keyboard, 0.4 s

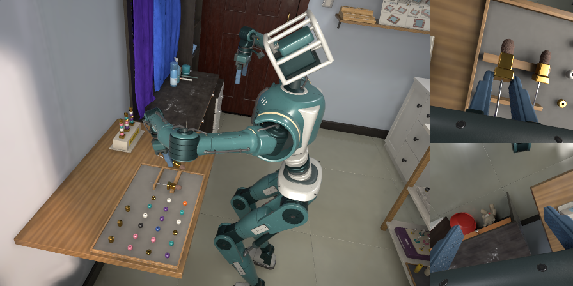R 187 583 1435, 0 100 0, -34 0 -94, 110. L -101 792 992, 33 94 -5, -16 0 -99, 23. Base. Camera 883, 6 57 82, 100 -10 0

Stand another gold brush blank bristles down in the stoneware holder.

L> d13 r19 w44 i2 j15 x9
